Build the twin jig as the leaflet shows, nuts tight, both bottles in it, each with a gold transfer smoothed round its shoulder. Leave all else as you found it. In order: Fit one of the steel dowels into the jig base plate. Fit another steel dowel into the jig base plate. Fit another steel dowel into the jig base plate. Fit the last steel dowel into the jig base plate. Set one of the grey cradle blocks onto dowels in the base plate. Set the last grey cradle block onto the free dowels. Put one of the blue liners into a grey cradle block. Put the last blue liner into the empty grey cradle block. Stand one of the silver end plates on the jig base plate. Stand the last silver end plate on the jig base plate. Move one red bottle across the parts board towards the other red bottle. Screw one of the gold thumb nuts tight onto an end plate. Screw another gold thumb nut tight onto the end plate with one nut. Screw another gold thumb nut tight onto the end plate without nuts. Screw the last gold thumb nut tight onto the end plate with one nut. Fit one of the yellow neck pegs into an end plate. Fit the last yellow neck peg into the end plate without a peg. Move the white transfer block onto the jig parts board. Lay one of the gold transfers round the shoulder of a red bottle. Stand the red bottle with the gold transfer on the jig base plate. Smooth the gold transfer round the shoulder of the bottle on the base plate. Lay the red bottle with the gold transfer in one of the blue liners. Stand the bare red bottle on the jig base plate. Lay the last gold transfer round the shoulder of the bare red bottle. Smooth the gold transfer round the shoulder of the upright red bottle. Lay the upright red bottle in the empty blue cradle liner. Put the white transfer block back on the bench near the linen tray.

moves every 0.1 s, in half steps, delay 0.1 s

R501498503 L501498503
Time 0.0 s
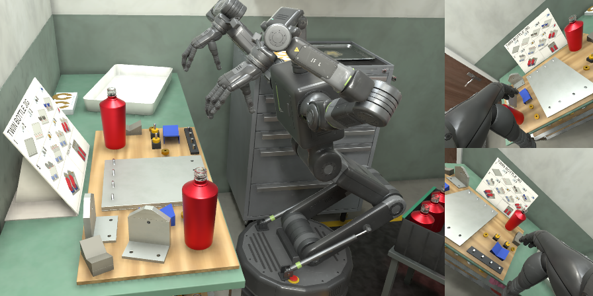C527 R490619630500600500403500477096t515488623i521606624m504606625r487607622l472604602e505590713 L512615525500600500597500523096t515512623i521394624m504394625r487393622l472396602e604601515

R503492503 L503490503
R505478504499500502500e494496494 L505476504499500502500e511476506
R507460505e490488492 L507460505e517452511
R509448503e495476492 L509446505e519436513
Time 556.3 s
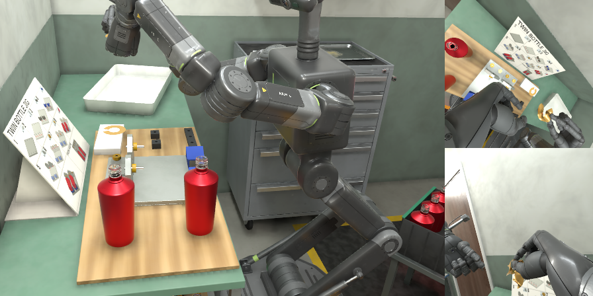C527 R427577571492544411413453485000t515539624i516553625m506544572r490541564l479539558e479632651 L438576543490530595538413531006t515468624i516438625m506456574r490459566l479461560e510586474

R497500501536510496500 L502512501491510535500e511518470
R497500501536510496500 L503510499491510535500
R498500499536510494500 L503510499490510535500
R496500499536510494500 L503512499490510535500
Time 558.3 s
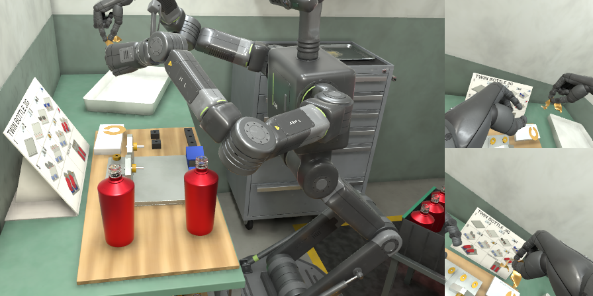C527 R422582574491600496402490481000t515539624i516553625m506544572r490541564l479539558e475590633 L438588543481543588597498523006t515468624i516438625m506456574r490459566l479461560e519607457

L502500501
hold
R503498503500500500500
hold
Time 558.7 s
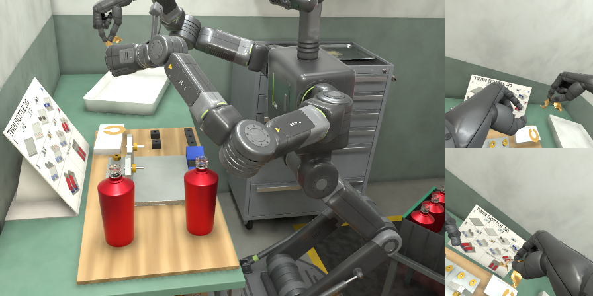C527 R422582574491600498402491482000t515539624i516553625m506544572r490541564l479539558e475589632 L438588543480542588598499522006t515468624i516438625m506456574r490459566l479461560e520607457

hold
R502498501
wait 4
R501498503 L503498503
hold
hold
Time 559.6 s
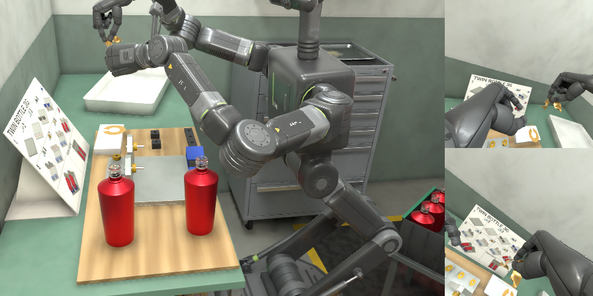C527 R422582574491600498402491482000t515539624i516553625m506544572r490541564l479539558e475589632 L438588543480542588598499522006t515468624i516438625m506456574r490459566l479461560e519607457

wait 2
R504498501498500499500 L501496503501498498500
L502496505504496495500
R504498501496500499500 L504496506505496491500
R504498501494500498500 L504498508507496488500
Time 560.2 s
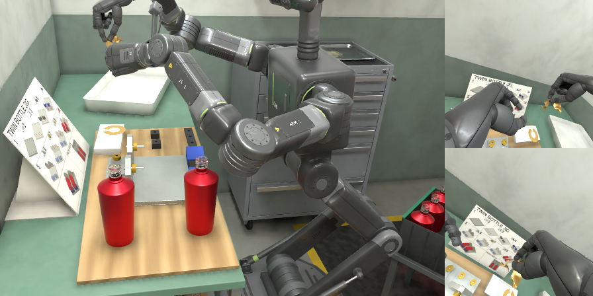C527 R422582574491600497402491482000t515539624i516553625m506544572r490541564l479539558e475590632 L438588544480541589597496524006t515468624i516438625m506456574r490459566l479461560e519607457

R504498499492500497500 L503496510507494486500
R503498499492500497500 L502496511510490484500
R503498499491500497500 L502496511511490481500
R504498499489500496500 L504496512513490477500
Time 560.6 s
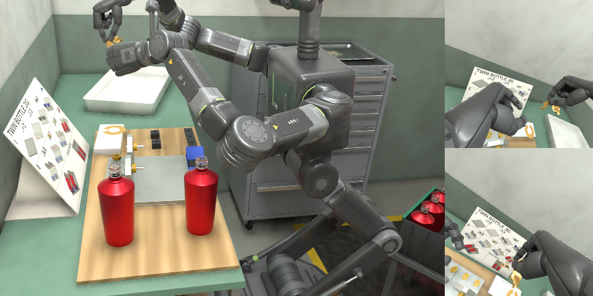C527 R422582573493599492402492482000t515539624i516553625m506544572r490541564l479539558e474591633 L438587546479538590595484528006t515468624i516438625m506456574r490459566l479461560e517605459

R504498499489500496500 L505496515513488475500
R504496499489500496500 L505496517515486476500
R504496499487500495500 L505496517516486474500
R504498499486500497500 L505494517517486472500
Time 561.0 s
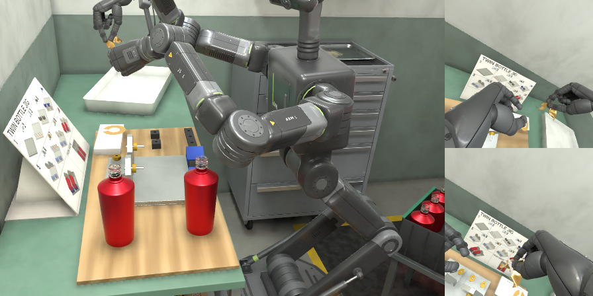C527 R423582573497599484402494483000t515539624i516553625m506544572r490541564l479539558e474592634 L438587549477532592587464534006t515468624i516438625m506456574r490459566l479461560e515603462

R505498498486502497500 L505494517517486470500e487480519
R505498498487502495500 L504494518517486470500
R505496498485500495500 L504494518517484470500
R505498498485500495500 L505496517517484470500
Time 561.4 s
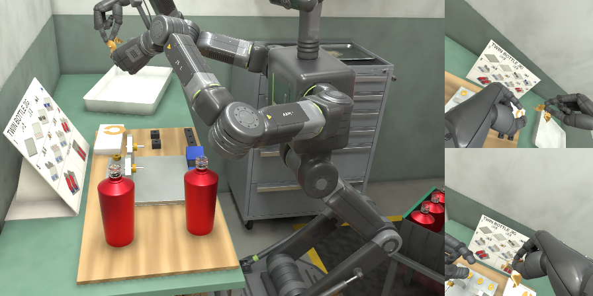C527 R423582572499596474401495484000t515539624i516553625m506544572r490541564l479539558e474595635 L438586552474525593573442536006t515468624i516438625m506456574r490459566l479461560e513600465

R505498498487500495500 L505494517517486472500
R505498498487500495500 L505494517517486472500
R505498498487500495500 L505494517517486472500
R505498498487500495500 L505496517516488474500
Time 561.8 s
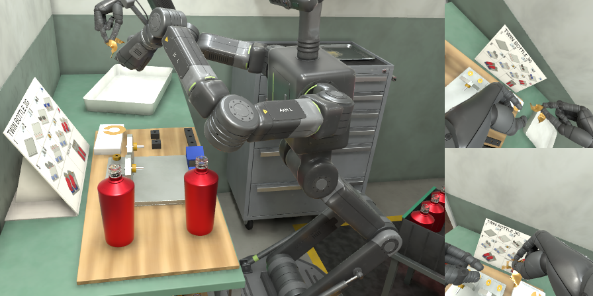C527 R424582571503593464401497485000t515539624i516553625m506544572r490541564l479539558e473598636 L439585556468519593554424535006t515468624i516438625m506456574r490459566l479461560e510597469

R505498498488500498500 L505496515513488475500
R504498499490500498500 L506494513513488477500
R504500499491500497500 L504494512512490479500
R505498498491500497500 L504496512511492483500
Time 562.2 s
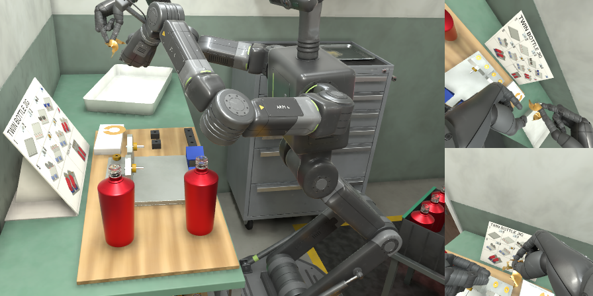C527 R424582570505590456401498485000t515539624i516553625m506544572r490541564l479539558e473601637 L439584559463516591536412530006t515468624i516438625m506456574r490459566l479461560e508596473

R503498497492500497500 L504496508510492484500
R503498497494500498500 L504496506509494488500
R504498499496500499500 L504496506505494491500
R504498499496500499500 L503496503505496493500
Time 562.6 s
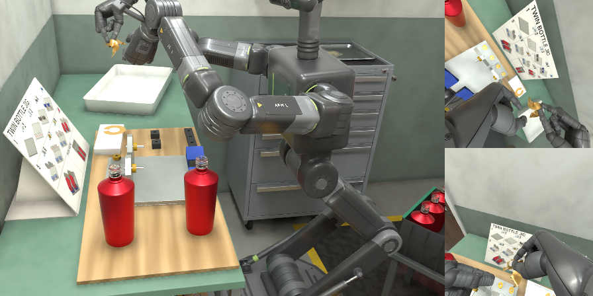C527 R425582569507587452401500485000t515539624i516553625m506544572r490541564l479539558e473602637 L439584561460514590525407526006t515468624i516438625m506456574r490459566l479461560e507595475

L503498503e503492499
Le503494497
L503496499500500500500
hold
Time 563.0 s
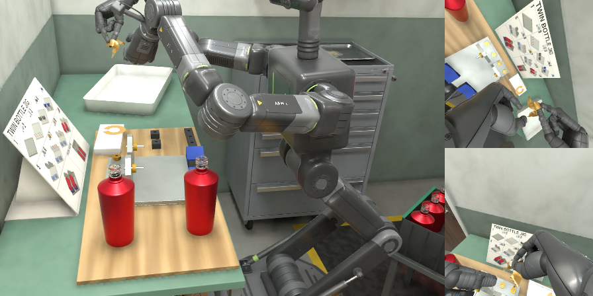C527 R425582569508587451401500485000t515539624i516553625m506544572r490541564l479539558e473602638 L439584561459514590523406525006t515468624i516438625m506456574r490459566l479461560e507594474

hold
hold
L498500510
L494502521
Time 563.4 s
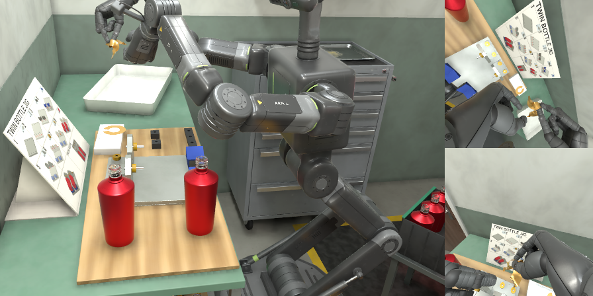C527 R425582569508587451401500485000t515539624i516553625m506544572r490541564l479539558e473602638 L439584561459514590522406525006t515468624i516438625m506456574r490459566l479461560e507594475

L490502526
L490502526
L492502523
L495500519
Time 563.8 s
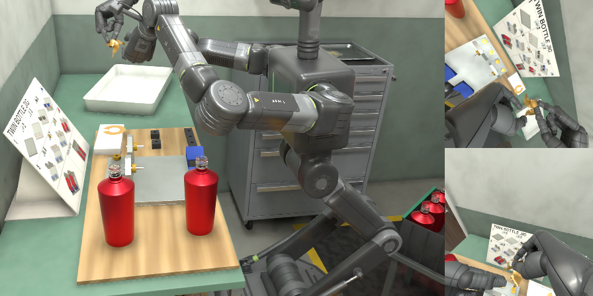C527 R425582570508587451401500485000t515539624i516553625m506544572r490541564l479539558e473602638 L436585567459514590522406525006t515468624i516438625m506456574r490459566l479461560e505594480

L495498513
L496498511
L497500514
L498500512
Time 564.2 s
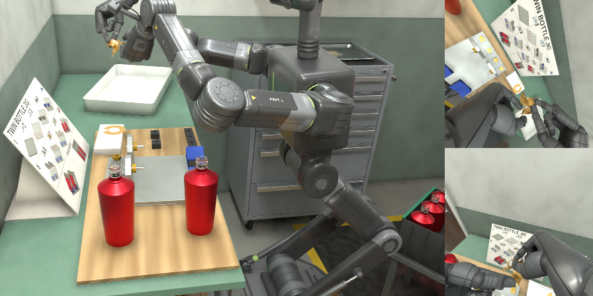C527 R425582569508587451401500485000t515539624i516553625m506544572r490541564l479539558e473602638 L435585570459514590522406525006t515468624i516438625m506456574r490459566l479461560e504593482

L500500506
hold
L503498499
hold
